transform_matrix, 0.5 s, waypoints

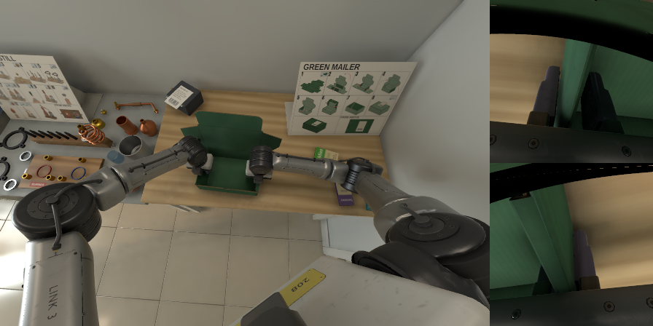R 364 -189 811, -2 -2 -100, -62 -79 3, 9. L 505 -15 821, 0 -1 -100, -63 -78 1, 26. Base. Head -31 69. Camera 208 -29 1517, 31 -19 -93, -52 -85 0
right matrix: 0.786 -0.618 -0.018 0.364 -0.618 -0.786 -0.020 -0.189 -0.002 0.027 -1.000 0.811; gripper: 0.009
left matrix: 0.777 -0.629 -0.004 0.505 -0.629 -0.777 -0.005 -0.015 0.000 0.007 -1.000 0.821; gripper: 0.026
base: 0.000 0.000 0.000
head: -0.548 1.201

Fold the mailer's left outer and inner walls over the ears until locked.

right matrix: 0.787 -0.616 -0.036 0.363 -0.617 -0.786 -0.043 -0.190 -0.002 0.056 -0.998 0.810; gripper: 0.001
left matrix: 0.772 -0.635 0.001 0.508 -0.635 -0.772 0.001 -0.011 0.000 -0.002 -1.000 0.820; gripper: 0.000
